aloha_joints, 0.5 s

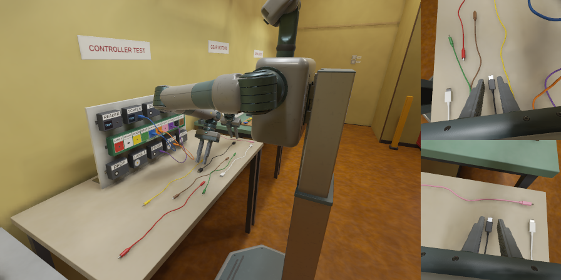R joints 87 65 -121 124 -124 91 -22, 430 -492 59, -1 -50 -87, -100 0 1, 30. L joints 83 -9 -113 94 -91 98 16, 430 -39 57, 0 50 -86, 100 0 0, 30. Torso joints 781. Base. Camera -108 846 564, 45 -82 -35, -88 -48 1
[1.443, -0.160, -1.976, 1.641, -1.593, 1.707, 0.272, 0.24, 1.519, 1.132, -2.119, 2.171, -2.163, 1.589, -0.392, 0.24, 0.781, 0.000, 0.000, 0.000]

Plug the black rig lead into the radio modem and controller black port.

[1.421, -0.143, -2.000, 1.648, -1.625, 1.681, 0.265, 0.20, 1.476, 1.106, -2.125, 2.151, -2.200, 1.561, -0.365, 0.24, 0.781, 0.000, 0.000, 0.000]
